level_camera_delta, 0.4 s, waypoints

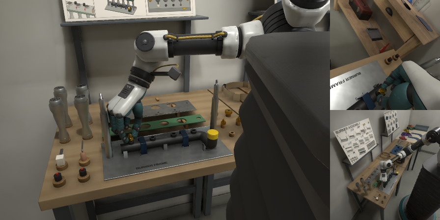R -100 336 535, 1 100 1, -71 1 -70, 5, tips 15 32 124, 15 60 126, 6 43 75, -10 40 66, -22 39 59. Base. Camera 393, -1 44 90, 100 2 0

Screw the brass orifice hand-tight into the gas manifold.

R501500500500584501495t501510497i502490496m500500495r500500495l501501497 B500500500
